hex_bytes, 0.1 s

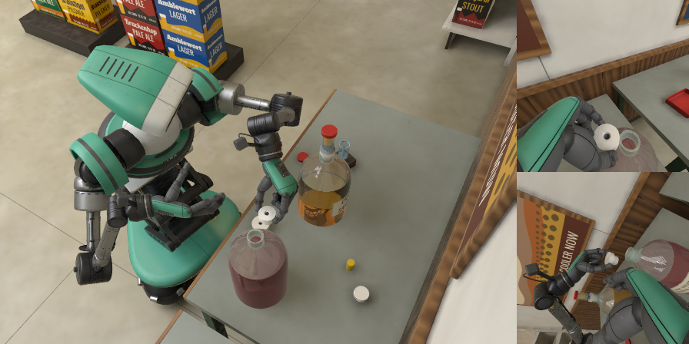R -186 875 659, 67 -17 72, 73 34 -59, 96, tips 15 -12 123, 21 106 124, 4 106 125, -13 107 122, -28 104 102. L -24 920 586, -34 85 -40, -76 1 65, 25, tips 15 -17 124, 15 -70 125, 7 -44 69, -10 -41 61, -22 -40 55. Base. Camera 1252, -4 79 62, 100 5 0

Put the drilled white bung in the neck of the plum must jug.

80080080080080080000080080080080080080080080080080080080080080080087580D857800800800E42800800800800800800800800800800800800800800800800800800
